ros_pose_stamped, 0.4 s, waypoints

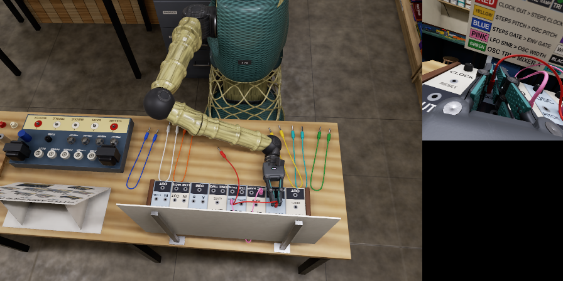R 836 142 925, 100 9 0, 9 -100 -1, 12. Base. Camera 1233 19 2160, -46 -10 -88, -8 99 -7
pose: {position: {x: 0.8361, y: 0.1420, z: 0.9246}, orientation: {x: -0.708, y: -0.030, z: -0.705, w: 0.034}}
gripper: {position: 0.0124}
base: {forward: 0.0000, left: 0.0000, turn_left: 0.000}

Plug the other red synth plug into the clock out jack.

pose: {position: {x: 0.8211, y: 0.1408, z: 0.9296}, orientation: {x: -0.716, y: -0.030, z: -0.697, w: 0.035}}
gripper: {position: 0.0274}
